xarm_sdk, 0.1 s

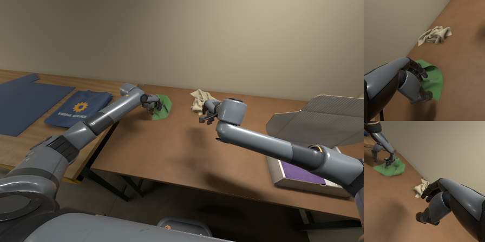R 566 -44 167, 17 6 -98, 95 26 18, 40, tips 17 18 124, 26 75 125, 6 75 125, -15 75 121. L 678 260 58, 1 -1 -100, -87 50 -1, 37, tips 17 -20 124, 26 -74 125, 6 -74 124, -15 -74 121. Base. Head 9 49. Camera 128 12 625, 65 10 -75, 15 -99 0
right.set_servo_cartesian([566.4, -44.2, 167.0, 169.5, -0.5, 105.2])
right.set_gripper_position(358)
right.move_thumb(16.8, 18.2, 123.9)
right.move_index(26.1, 75.2, 124.6)
right.move_middle(5.6, 75.1, 124.8)
right.move_ring(-15.1, 75.0, 120.6)
left.set_servo_cartesian([677.6, 260.1, 58.1, -179.3, -0.5, -120.1])
left.set_gripper_position(330)
left.move_thumb(16.8, -19.9, 123.6)
left.move_index(26.0, -73.5, 124.8)
left.move_middle(5.6, -73.7, 124.2)
left.move_ring(-15.0, -73.7, 121.1)
base.move(0.0, 0.0, 0.0)
head.move(8.6, 48.8)

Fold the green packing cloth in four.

right.set_servo_cartesian([566.1, -44.1, 167.1, 169.5, -0.5, 105.2])
right.set_gripper_position(359)
right.move_thumb(16.9, 18.2, 123.9)
right.move_index(25.7, 75.2, 124.5)
right.move_middle(5.6, 75.6, 124.8)
right.move_ring(-14.8, 75.1, 120.6)
left.set_servo_cartesian([684.0, 258.1, 43.9, -180.0, -0.5, -120.1])
left.set_gripper_position(329)
left.move_thumb(16.9, -19.9, 123.6)
left.move_index(26.1, -73.4, 124.8)
left.move_middle(5.6, -74.1, 124.2)
left.move_ring(-15.1, -73.6, 121.1)
